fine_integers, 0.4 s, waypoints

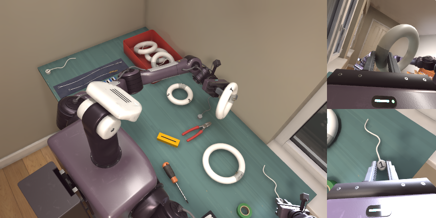R 588 -463 37, 49 43 -76, 65 -76 0, 24. L 604 -49 350, -25 -90 35, -88 36 30, 29. Base. Camera -76 -290 1134, 45 38 -81, 73 -68 8
58772,-46308,3693,-25673,-9527,-9471,2356,60357,-4945,34996,9188,-8643,8454,2888,0,0,0

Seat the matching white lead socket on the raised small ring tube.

58577,-43590,9620,-24646,-9598,-10209,23,59824,-5500,33264,10017,-7304,6239,130,3,-52,-1
